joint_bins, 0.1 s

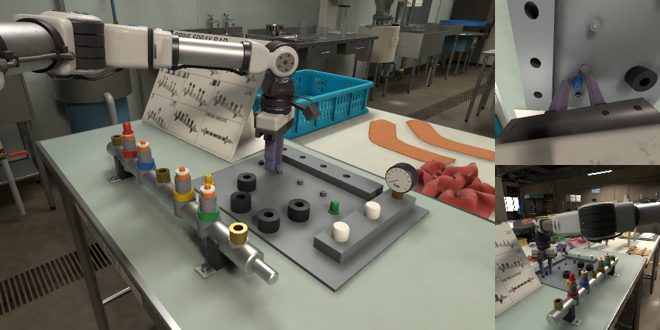R joints -45 87 96 81 92 84 41, 825 43 23, -1 0 -100, -98 -22 1, 32. Torso joints 681. Base. Camera 262 -335 351, 70 56 -45, 63 -78 1

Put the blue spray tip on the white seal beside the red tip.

128 128 128 128 128 128 128 21 128 128 128 128
